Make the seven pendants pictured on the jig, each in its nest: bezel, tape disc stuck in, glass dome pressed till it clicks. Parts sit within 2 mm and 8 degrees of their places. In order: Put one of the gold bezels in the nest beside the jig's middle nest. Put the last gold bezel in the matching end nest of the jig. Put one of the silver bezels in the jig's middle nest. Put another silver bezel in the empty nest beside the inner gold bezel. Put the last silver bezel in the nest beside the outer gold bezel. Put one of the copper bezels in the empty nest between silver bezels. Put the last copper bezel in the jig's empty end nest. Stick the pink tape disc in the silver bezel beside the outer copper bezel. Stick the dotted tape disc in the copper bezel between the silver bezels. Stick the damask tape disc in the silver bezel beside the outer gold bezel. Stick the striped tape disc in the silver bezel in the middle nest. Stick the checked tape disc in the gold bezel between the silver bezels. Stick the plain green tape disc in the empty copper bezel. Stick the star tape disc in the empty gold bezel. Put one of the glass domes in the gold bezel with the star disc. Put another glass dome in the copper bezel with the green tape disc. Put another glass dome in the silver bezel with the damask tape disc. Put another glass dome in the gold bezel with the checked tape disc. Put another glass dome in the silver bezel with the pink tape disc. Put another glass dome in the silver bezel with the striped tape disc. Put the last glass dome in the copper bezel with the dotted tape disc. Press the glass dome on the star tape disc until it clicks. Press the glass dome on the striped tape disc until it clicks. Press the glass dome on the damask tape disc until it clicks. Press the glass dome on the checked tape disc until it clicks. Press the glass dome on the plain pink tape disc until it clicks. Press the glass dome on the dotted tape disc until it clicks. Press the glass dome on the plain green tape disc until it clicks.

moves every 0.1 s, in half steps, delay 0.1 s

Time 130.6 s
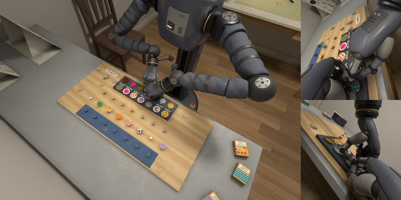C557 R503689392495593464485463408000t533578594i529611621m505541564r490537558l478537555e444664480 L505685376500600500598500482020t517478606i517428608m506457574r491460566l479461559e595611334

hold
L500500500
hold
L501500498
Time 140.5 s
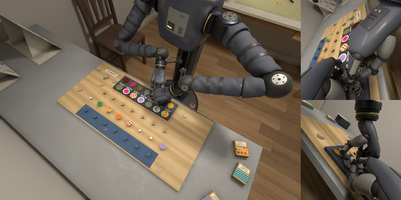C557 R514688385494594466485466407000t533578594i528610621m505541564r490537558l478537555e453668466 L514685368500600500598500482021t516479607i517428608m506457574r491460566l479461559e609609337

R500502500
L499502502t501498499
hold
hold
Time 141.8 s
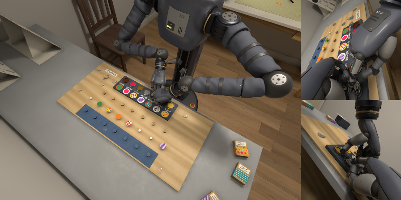C557 R514690385494593464485464408000t533578594i530615620m505541564r490537558l478537555e453668468 L515685368500600500598500482020t516478606i517428608m506457574r491460566l479461559e609610337

R498508499i500493503 L500498500
Ri499492503
Ri499491503 L500498500
Ri499491503 L501498498
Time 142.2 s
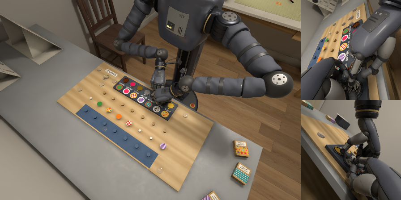C557 R514690385494593464485464408000t533578594i530614620m505541564r490537558l478537555e453668468 L515685368500600500598500482020t517477606i517428608m506457574r491460566l479461559e609610337

Ri499490503
L502498501
L502498501t501500500
Lt500500499
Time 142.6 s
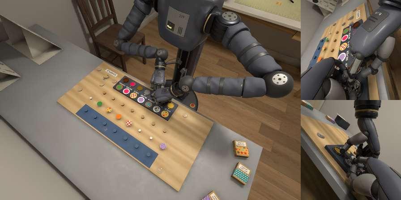C557 R514689384495593464485463408000t533578594i530613619m505541564r490537558l478537555e453668468 L515685368499600500598501482019t517476606i517428608m506457574r491460566l479461559e610609337

Ri498488505 L501498498
Lt500501500
Ri498490504 L503498500
Ri498488504 Lt499502500
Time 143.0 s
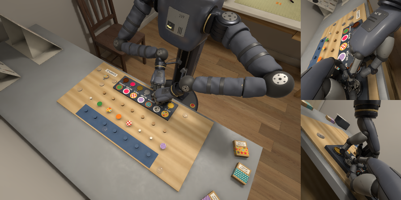C557 R514689384495593464485463408000t533578594i529612620m505541564r490537558l478537555e453668468 L515685368500600500598501482018t518476606i517428608m506457574r491460566l479461559e610609337

Ri498487504
hold
Ri498487504 L503498500
hold
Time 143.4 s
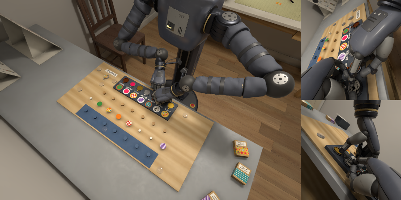C557 R514689384495593464485463408000t533578594i529610621m505541564r490537558l478537555e453668468 L516685368500600500598500482020t517478606i517428608m506457574r491460566l479461559e610609337

hold
hold
Ri499488504
hold
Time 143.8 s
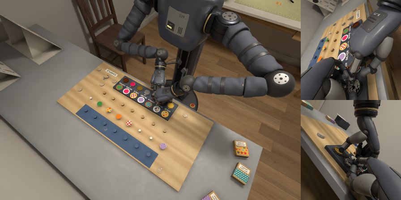C557 R514689384494593464485463408000t533578594i529610621m505541564r490537558l478537555e453668468 L516685368500600500598500482020t517478606i517428608m506457574r491460566l479461559e610609337

hold
R500502500 L501494498
R503494500e500494484 L501486498
R508490503 L500478500
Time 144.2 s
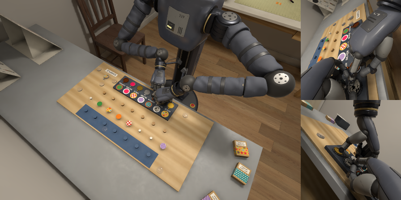C557 R514689384494593464485464408000t533578594i529608622m505541564r490537558l478537555e453668467 L516684368500600500598500482020t517478606i517428608m506457574r491460566l479461559e611609338

R511494509i499491502 L500476497500498500500
R510506510i500496501 L498482486500492500500
R508520509i500499500 L499492469500484500500
R505524507i500499500 L499496440500468500500
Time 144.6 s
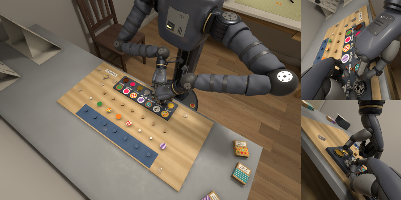C557 R516688385494594465485465408000t533578594i528604624m505541564r490537558l478537555e454669467 L516680366500600500599500486020t517478606i517428608m506457574r491460566l479461559e613607338

R502520504 L499496415500456500500
R498506496i501496501 L500496400500448500500e512492504
R497492490 L500498393498446499500e506494502
R498488483i502496502 L499498392498444499500
